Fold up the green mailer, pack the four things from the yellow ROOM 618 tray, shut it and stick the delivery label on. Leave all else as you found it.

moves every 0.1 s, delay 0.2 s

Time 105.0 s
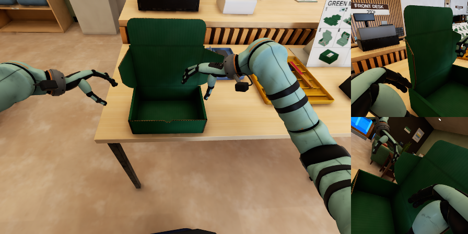C553 R523590343460592499423467555075t513496605i518583605m503583605e597597281 L452593334562578494472516405060t513496605i517423606m504422606e377571253 E492539

R540479508499500518500e507504490 L531502499504512513500
R533477514499500519500 L535503506504512513500
R525475521499501519500 L537503509505512512500
R517474528499501518500 L537504510506512512500
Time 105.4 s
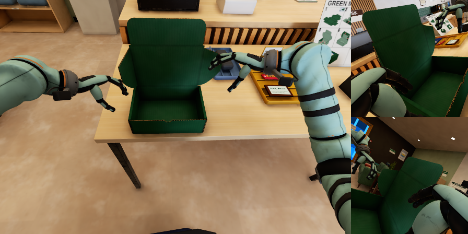C553 R539581345439579499434450556075t513496605i518583605m503583605e601598277 L462593330546588491454515412056t513493605i517426605m504424606e381570260 E492539

R509473531499501518500 L536505510506512513500
R502474531499501519500 L534506510506511513500
R489479527500501515500 L529511512506511513500
R471486521500501509500 L523517514506512513500
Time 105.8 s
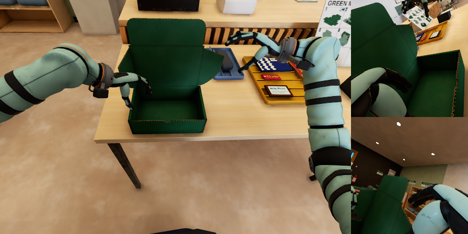C553 R547569357419559498451434557075t513496605i518583605m503583605e596595283 L477596334527596492436511424062t513498605i517423605m504423606e394569274 E492539

R456493514500501504500 L516525514506511512500
R447498507 L510532513505509510500
R457500502 L506538509504506506500
R479500500 L502545503502502503500
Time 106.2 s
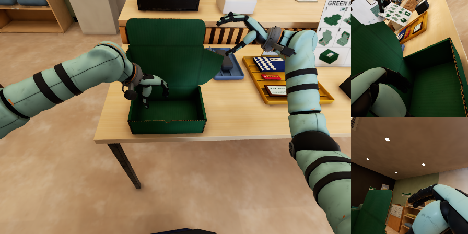C553 R536563367411545498462427557075t513496605i518583605m503583605e585593291 L487605341506600497422503437062t513498605i517423605m504423606e408569283 E492539

R486500498 L500542500
R477501497 L499532499
R476501497503500501500t500501500i500499500m500499500 L499520498
R487499497509497501500 L498509498
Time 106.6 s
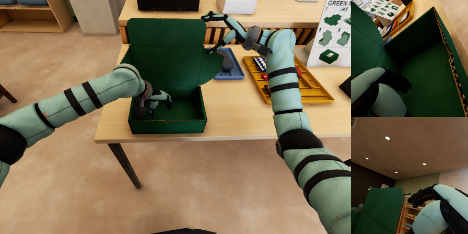C553 R522564368411545499462427558075t513496605i518583605m503583605e577595292 L489625344499600500419499442062t513498605i517423605m504423606e415580282 E492539

R497499498514496501500t500502500i500499500m500498500
R499499499515496502500t500510501i500494501m500496500
R499498499514495502500t500501500i500499500m500499500 L498508499
R499498498514495502500t500508501i500495501m500496501
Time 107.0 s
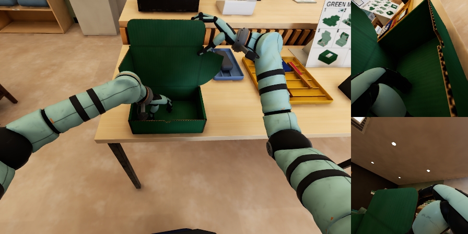C552 R517564368410543502462419544071t513498605i518581606m503581605e572596294 L489627345500600501419500441061t512497605i517423605m503423605e415581283 E492539

R499498497515495500500t500505500i500497500m500498500 Lt501500499
R499498495516494498500t500502500i500499500m500499500
R498499494516493497500t499496499i500503499m500503500 Li501500501
R497499493516493497500t498494499i500505499 Lm500500502
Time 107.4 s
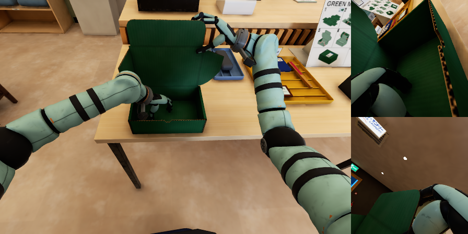C552 R517563367409541504461411525062t514503605i518577606m503578605e570594295 L490627345500600501419500441062t512498605i517424605m503424604e415581283 E492539

R498500493517494497500t496493499i501505499m500503500
R498502494517497496500t495493499i501504500 Lt501500501
R497503494517499496500t493492499i501504500m500502500
R497504494518499496500t492492498
